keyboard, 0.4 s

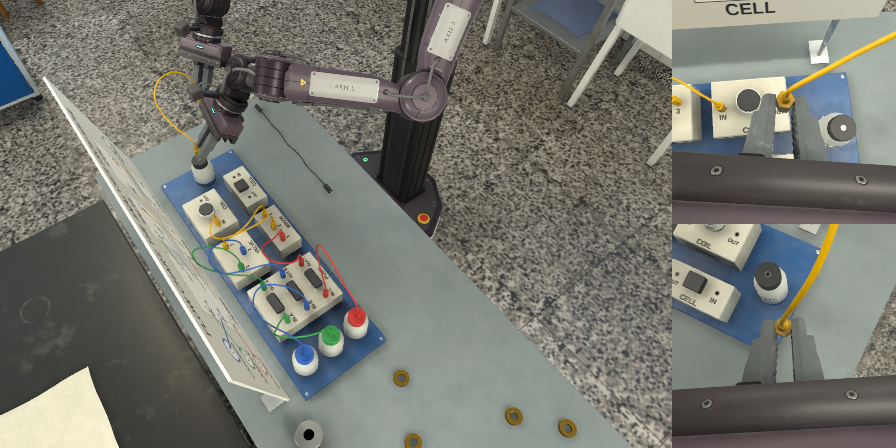R -315 827 877, -22 83 -52, -92 1 40, 11. L -288 826 698, -56 77 -29, -45 0 89, 12. Base. Camera 1046, 1 85 52, 100 -1 0

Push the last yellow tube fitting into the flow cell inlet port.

R> a1 f17 i1 x11 L> a8 f32 s6 x12
